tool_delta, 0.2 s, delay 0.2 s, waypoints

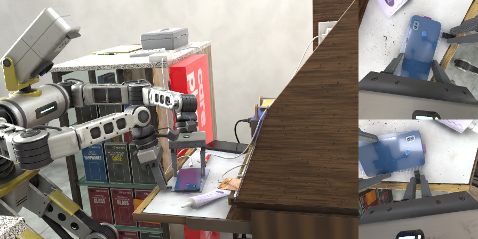R -93 501 1163, 24 97 -2, -9 0 -100, 13. L -16 504 1235, -3 93 -37, -100 0 8, 72. Camera 523, -2 26 96, 100 9 0

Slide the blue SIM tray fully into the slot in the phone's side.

R505499501500500501494 L500500500500499500496
